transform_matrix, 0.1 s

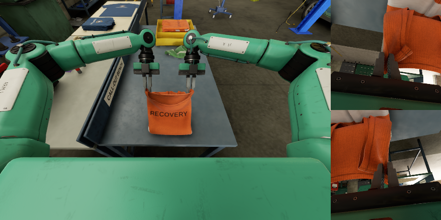R 493 -117 1011, -65 0 -76, 0 -100 0, 8. L 497 84 1012, -65 0 -76, -1 -100 0, 8. Base. Head 0 56. Camera 128 0 1396, 56 0 -83, 0 -100 0
right matrix: 0.757 -0.003 -0.654 0.493 -0.003 -1.000 0.000 -0.117 -0.654 0.002 -0.757 1.011; gripper: 0.008
left matrix: 0.763 -0.005 -0.647 0.497 -0.003 -1.000 0.004 0.084 -0.647 -0.001 -0.763 1.012; gripper: 0.008
base: 0.000 0.000 0.000
head: 0.001 0.976

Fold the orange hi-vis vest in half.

right matrix: 0.744 0.003 -0.668 0.511 0.001 -1.000 -0.002 -0.117 -0.668 0.001 -0.744 0.990; gripper: 0.005
left matrix: 0.748 -0.007 -0.664 0.514 0.001 -1.000 0.012 0.083 -0.664 -0.010 -0.748 0.991; gripper: 0.005
